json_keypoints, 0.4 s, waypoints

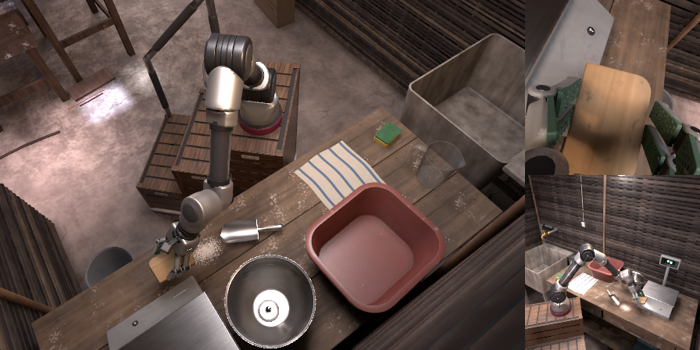R 118 -747 155, -44 -41 -80, -71 71 3, 80. Camera 506 -1032 1233, -13 49 -86, 98 18 -5
{"arm": {"points": [170.9, -698.6, 250.7, 152.8, -782.7, 153.3, 82.3, -712.3, 156.6]}}

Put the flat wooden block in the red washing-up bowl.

{"arm": {"points": [313.8, -663.6, 286.2, 289.1, -753.0, 197.6, 223.0, -691.2, 200.0]}}
